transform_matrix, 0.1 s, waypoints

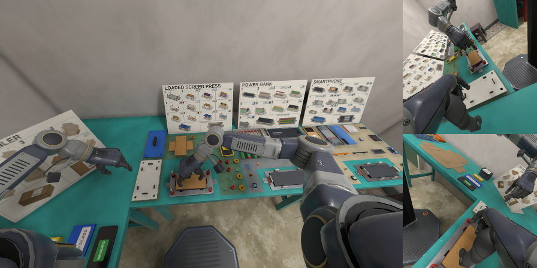R 334 19 102, -14 -5 -99, -24 97 -1, 45, tips 16 7 119, 15 91 125, 6 44 74, -10 40 66, -21 39 60. L 393 319 132, -1 -1 -100, -12 99 -1, 47, tips 15 -5 122, 15 -90 125, 6 -44 74, -10 -40 66, -21 -40 59. Base. Camera 110 -6 667, 65 -6 -76, -8 -100 0
right matrix: -0.960 -0.242 -0.143 0.334 -0.237 0.970 -0.047 0.019 0.150 -0.011 -0.989 0.102; gripper: 0.045; thumb: 0.016 0.007 0.119; index: 0.015 0.091 0.125; middle: 0.006 0.044 0.074; ring: -0.010 0.040 0.066; little: -0.021 0.039 0.060
left matrix: -0.993 -0.117 -0.007 0.393 -0.117 0.993 -0.007 0.319 0.007 -0.006 -1.000 0.132; gripper: 0.047; thumb: 0.015 -0.005 0.122; index: 0.015 -0.090 0.125; middle: 0.006 -0.044 0.074; ring: -0.010 -0.040 0.066; little: -0.021 -0.040 0.059
base: 0.000 0.000 0.000

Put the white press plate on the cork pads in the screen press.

right matrix: -0.993 -0.099 -0.060 0.352 -0.099 0.995 -0.014 0.118 0.061 -0.008 -0.998 0.102; gripper: 0.019; thumb: 0.017 0.025 0.107; index: 0.017 0.072 0.108; ring: -0.010 0.041 0.065
left matrix: -0.998 -0.064 0.001 0.450 -0.064 0.998 0.000 0.284 -0.001 0.000 -1.000 0.062; gripper: 0.021; thumb: 0.017 -0.025 0.106; index: 0.016 -0.072 0.108; middle: 0.006 -0.044 0.073; ring: -0.010 -0.040 0.065
